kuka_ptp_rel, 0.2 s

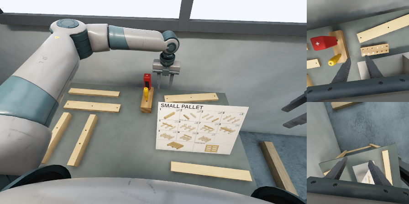R joints 109 90 -107 117 -89 92 -39, 423 -543 279, 0 0 -100, -91 41 0, 76. L joints 91 13 -99 89 92 -81 73, 608 -16 219, 0 0 -100, -5 -100 0, 51. Torso joints 770. Base. Head 5 54. Camera 127 4 726, 59 5 -81, 9 -100 0

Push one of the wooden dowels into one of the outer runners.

R: PTP_REL {A1 0.09, A2 0.06, A3 0.09, A4 0.15, A5 0.03, A6 0.15, A7 0.10}
L: PTP_REL {A1 -3.27, A2 -1.52, A3 -2.06, A4 -1.57, A5 -3.02, A6 3.01, A7 1.66}
